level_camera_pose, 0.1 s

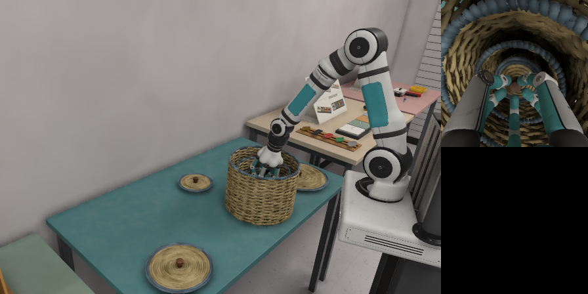R 220 721 1263, -17 97 16, 19 19 -96, 29, tips 0 -23 146, 21 -6 146, 13 18 146, -14 19 147, -22 -7 146. Base. Camera 1621, 3 43 90, 100 -7 0
R555680566483597516519519404029t500500500i500500500m500500500r500500500l500500500 B500500500

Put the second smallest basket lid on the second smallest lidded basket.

R554670567482597516519519404050t500489501i511496500m507509501r494509500l490497500
